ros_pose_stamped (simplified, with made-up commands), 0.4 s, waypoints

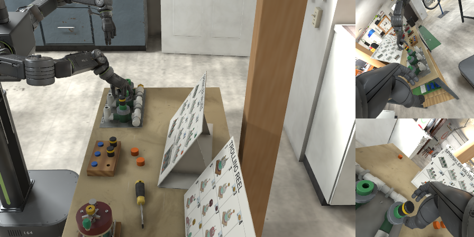R 550 -151 130, 0 0 -100, 99 -11 0, 46, tips 13 10 104, 20 68 105, 5 69 105, -8 33 55, -18 33 50. L 443 281 203, 1 0 -100, -26 97 0, 31, tips 13 -17 105, 20 -61 105, 6 -61 105, -9 -34 55, -18 -32 50. Base. Camera 745 -1588 995, 3 82 -56, 100 -3 1
right_pose: {position: {x: 0.5498, y: -0.1515, z: 0.1305}, orientation: {x: 0.744, y: 0.668, z: -0.002, w: 0.001}}
right_gripper: {position: 0.0457}
right_thumb: {thumb_x: 0.0127, thumb_y: 0.0102, thumb_z: 0.1042}
right_index: {index_x: 0.0203, index_y: 0.0683, index_z: 0.1052}
right_middle: {middle_x: 0.0049, middle_y: 0.0686, middle_z: 0.1049}
right_ring: {ring_x: -0.0081, ring_y: 0.0334, ring_z: 0.0554}
right_little: {little_x: -0.0182, little_y: 0.0330, little_z: 0.0498}
left_pose: {position: {x: 0.4432, y: 0.2813, z: 0.2027}, orientation: {x: -0.130, y: 0.991, z: -0.001, w: 0.003}}
left_gripper: {position: 0.0315}
left_thumb: {thumb_x: 0.0126, thumb_y: -0.0172, thumb_z: 0.1045}
left_index: {index_x: 0.0198, index_y: -0.0614, index_z: 0.1052}
left_middle: {middle_x: 0.0055, middle_y: -0.0611, middle_z: 0.1055}
left_ring: {ring_x: -0.0086, ring_y: -0.0341, ring_z: 0.0553}
left_little: {little_x: -0.0180, little_y: -0.0324, little_z: 0.0502}
base: {forward: 0.0000, left: 0.0000, turn_left: 0.000}

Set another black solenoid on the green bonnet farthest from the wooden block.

right_pose: {position: {x: 0.5414, y: -0.2269, z: 0.1539}, orientation: {x: 0.645, y: 0.764, z: -0.001, w: -0.003}}
right_gripper: {position: 0.0464}
right_thumb: {thumb_x: 0.0128, thumb_y: 0.0097, thumb_z: 0.1042}
right_index: {index_x: 0.0203, index_y: 0.0686, index_z: 0.1051}
right_middle: {middle_x: 0.0048, middle_y: 0.0689, middle_z: 0.1049}
right_ring: {ring_x: -0.0089, ring_y: 0.0338, ring_z: 0.0552}
right_little: {little_x: -0.0181, little_y: 0.0325, little_z: 0.0499}
left_pose: {position: {x: 0.4427, y: 0.2810, z: 0.2030}, orientation: {x: -0.130, y: 0.991, z: 0.000, w: 0.003}}
left_thumb: {thumb_x: 0.0126, thumb_y: -0.0170, thumb_z: 0.1049}
left_index: {index_x: 0.0198, index_y: -0.0608, index_z: 0.1052}
left_middle: {middle_x: 0.0055, middle_y: -0.0612, middle_z: 0.1052}
left_ring: {ring_x: -0.0086, ring_y: -0.0342, ring_z: 0.0546}
left_little: {little_x: -0.0178, little_y: -0.0324, little_z: 0.0503}
base: {forward: -0.0002, left: -0.0001, turn_left: 0.000}
